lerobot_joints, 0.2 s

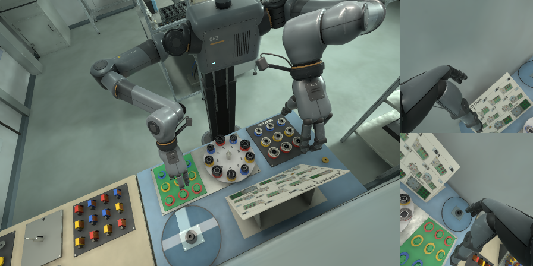R joints 30 87 -33 124 65 -73 37, 527 -338 284, -19 -20 -96, 97 12 -22, 96, tips 17 -13 122, 29 106 123, 6 107 125, -13 41 67. L joints 94 47 -56 82 -111 90 -127, 607 13 491, 0 0 -100, -100 0 0, 96, tips 17 13 122, 29 -106 123, 6 -107 125, -13 -40 67. Torso joints 849. Base. Camera 829 -240 932, -55 2 -83, 24 96 -14
{"right_j1.pos": 30.2, "right_j2.pos": 87.4, "right_j3.pos": -32.5, "right_j4.pos": 124.1, "right_j5.pos": 65.3, "right_j6.pos": -72.8, "right_j7.pos": 36.8, "right_grip.pos": 100, "right_thumb_x.pos": 16.8, "right_thumb_y.pos": -13.0, "right_thumb_z.pos": 121.8, "right_index_x.pos": 29.1, "right_index_y.pos": 106.0, "right_index_z.pos": 123.5, "right_middle_x.pos": 5.6, "right_middle_y.pos": 107.0, "right_middle_z.pos": 124.6, "right_ring_x.pos": -13.1, "right_ring_y.pos": 40.5, "right_ring_z.pos": 66.6, "left_j1.pos": 94.3, "left_j2.pos": 46.8, "left_j3.pos": -56.2, "left_j4.pos": 82.2, "left_j5.pos": -111.1, "left_j6.pos": 90.3, "left_j7.pos": -127.4, "left_grip.pos": 100, "left_thumb_x.pos": 16.8, "left_thumb_y.pos": 13.0, "left_thumb_z.pos": 121.8, "left_index_x.pos": 29.1, "left_index_y.pos": -106.0, "left_index_z.pos": 123.5, "left_middle_x.pos": 5.6, "left_middle_y.pos": -106.9, "left_middle_z.pos": 124.6, "left_ring_x.pos": -13.1, "left_ring_y.pos": -40.2, "left_ring_z.pos": 66.9, "t1.pos": 849.1, "forward.pos": 0.0, "left.pos": 0.0, "turn_left.pos": 0.0}

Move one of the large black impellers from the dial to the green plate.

{"right_j1.pos": 24.2, "right_j2.pos": 76.6, "right_j3.pos": -32.5, "right_j4.pos": 125.5, "right_j5.pos": 51.4, "right_j6.pos": -75.8, "right_j7.pos": 41.2, "right_grip.pos": 100, "right_thumb_x.pos": 16.8, "right_thumb_y.pos": -12.7, "right_thumb_z.pos": 121.9, "right_index_x.pos": 29.1, "right_index_y.pos": 105.9, "right_index_z.pos": 123.5, "right_middle_x.pos": 5.6, "right_middle_y.pos": 107.0, "right_middle_z.pos": 124.6, "right_ring_x.pos": -13.0, "right_ring_y.pos": 40.4, "right_ring_z.pos": 67.3, "left_j1.pos": 94.3, "left_j2.pos": 46.9, "left_j3.pos": -56.1, "left_j4.pos": 82.3, "left_j5.pos": -111.1, "left_j6.pos": 90.4, "left_j7.pos": -127.5, "left_grip.pos": 100, "left_thumb_x.pos": 16.8, "left_thumb_y.pos": 12.6, "left_thumb_z.pos": 122.0, "left_index_x.pos": 29.1, "left_index_y.pos": -106.0, "left_index_z.pos": 123.5, "left_middle_x.pos": 5.6, "left_middle_y.pos": -106.9, "left_middle_z.pos": 124.6, "left_ring_x.pos": -13.1, "left_ring_y.pos": -40.2, "left_ring_z.pos": 66.8, "t1.pos": 848.2, "forward.pos": -0.1, "left.pos": 0.0, "turn_left.pos": 0.0}
